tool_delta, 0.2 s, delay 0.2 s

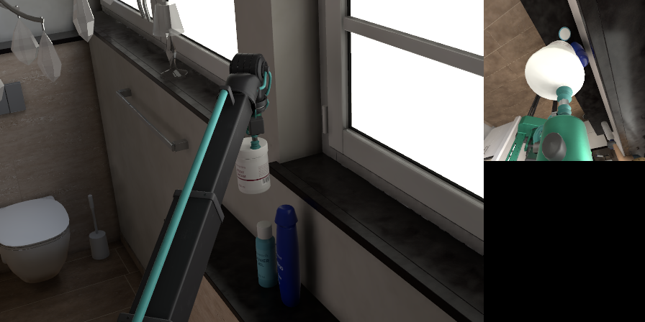R -15 624 1447, 1 100 5, 98 -2 21, 0. Camera 1040, -3 41 91, 100 7 0

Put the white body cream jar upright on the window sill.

R454568460497504499500
